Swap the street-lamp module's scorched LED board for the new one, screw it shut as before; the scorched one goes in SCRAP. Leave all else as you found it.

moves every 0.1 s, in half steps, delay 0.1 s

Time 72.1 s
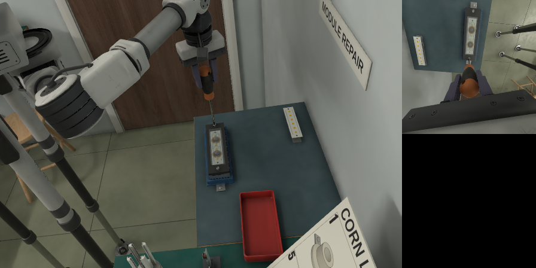C544 R481638439500600500415500448033e429590366

R500504500500382500500e517546498
R500504500500382500500e510530497
R500504500500380500500e501508498
R498504499500380500500
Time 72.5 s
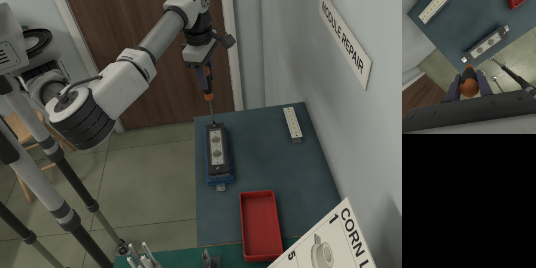C544 R481638439500600500484500401033e431595365

R498504499500382500500e497498498
R498504499500382500500
R498504499500382500500e497500498
R500504500500380500500e498498499
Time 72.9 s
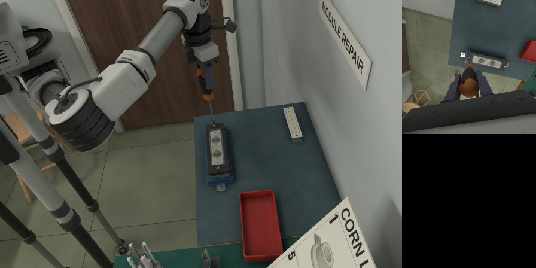C544 R481638439501600500565500424033e431596365

R501504498500380500500e500502500
R500504500500380500500e498498499
R500504500500382500500
R501504498500382500500e497494500
